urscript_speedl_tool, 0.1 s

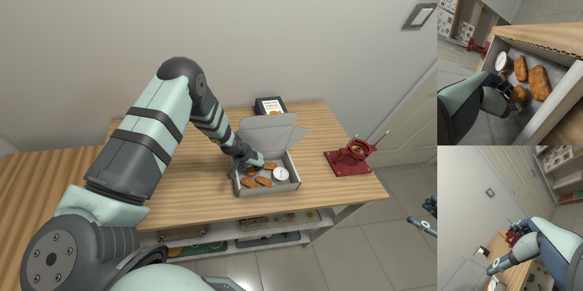R 422 417 157, -50 9 86, 86 16 48, 81, tips 13 -10 103, 18 89 104, 3 90 105, -11 90 102. L 123 673 417, -7 98 18, -100 -6 -5, 25, tips 13 -20 104, 18 -59 105, 3 -57 105, -10 -52 102. Base. Head 32 52. Camera 701, 0 78 62, 100 0 0

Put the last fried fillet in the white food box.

speedl(in_tool([0.001, -0.004, -0.001, 0.00, 0.00, 0.00]), a=5) # right
rq_move(0) # right
set_thumb([0.000, 0.000, 0.000]) # right
set_index([0.000, 0.000, 0.000]) # right
set_middle([0.000, 0.000, 0.000]) # right
set_ring([0.000, 0.000, 0.000]) # right
speedl(in_tool([0.000, 0.000, 0.000, 0.00, 0.00, 0.00]), a=5) # left
rq_move(224) # left
set_thumb([0.000, 0.000, 0.000]) # left
set_index([0.000, 0.000, 0.000]) # left
set_middle([0.000, 0.000, 0.000]) # left
set_ring([0.000, 0.000, 0.000]) # left
set_base([0.000, 0.000, 0.00])
set_head([0.00, 0.00])
